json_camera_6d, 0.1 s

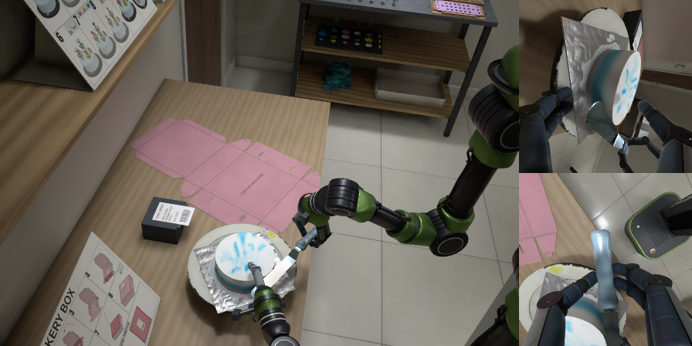R 138 175 1374, -2 68 73, 76 49 -43, 17, tips 0 -18 145, 12 17 146, -12 17 145. L -14 291 1271, -26 -16 95, -10 -98 -19, 93, tips 0 56 145, 12 -55 147, -12 -54 147. Base. Camera 1221, 5 -74 -68
{"right": {"position": [0.138, 0.175, 1.374], "rotation": [0.653, -0.549, 0.522, 0.757, 0.488, -0.434], "gripper": 0.017, "thumb": [0.000, -0.018, 0.145], "index": [0.012, 0.017, 0.146], "middle": [-0.012, 0.017, 0.145]}, "left": {"position": [-0.014, 0.291, 1.271], "rotation": [-0.960, 0.148, -0.239, -0.102, -0.976, -0.195], "gripper": 0.093, "thumb": [0.000, 0.056, 0.145], "index": [0.012, -0.055, 0.147], "middle": [-0.012, -0.054, 0.147]}, "base": [0.000, 0.000, 0.000]}

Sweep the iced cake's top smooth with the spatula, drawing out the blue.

{"right": {"position": [0.130, 0.168, 1.379], "rotation": [0.652, -0.547, 0.524, 0.753, 0.548, -0.365], "gripper": 0.002, "thumb": [0.000, 0.001, 0.137], "index": [0.012, 0.000, 0.139], "middle": [-0.012, 0.000, 0.138]}, "left": {"position": [-0.014, 0.295, 1.276], "rotation": [-0.960, 0.150, -0.238, -0.103, -0.975, -0.199], "gripper": 0.102, "thumb": [0.000, 0.056, 0.145], "index": [0.012, -0.064, 0.145], "middle": [-0.012, -0.065, 0.146]}, "base": [0.000, 0.000, 0.000]}
